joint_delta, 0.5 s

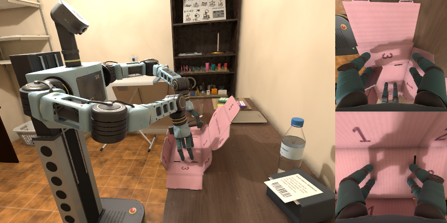R joints 81 22 -93 89 -109 79 -21, 517 -45 821, 19 0 -98, 1 -100 0, 75, tips 19 -46 131, 19 46 131, -19 45 131, -19 -46 131. L joints 91 47 -102 101 -91 63 52, 513 150 842, 16 -22 -96, 99 1 16, 87, tips 19 52 131, 19 -51 132, -19 -51 131, -19 51 132. Torso joints 630. Base. Camera 566 -741 1270, -16 92 -36, 99 15 -7

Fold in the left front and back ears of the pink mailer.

R494500494500492492503501t500500500i500500500m500499502r500501500 L448436546210668555240501t500500500i500500500m500500500r500500500 B500500500
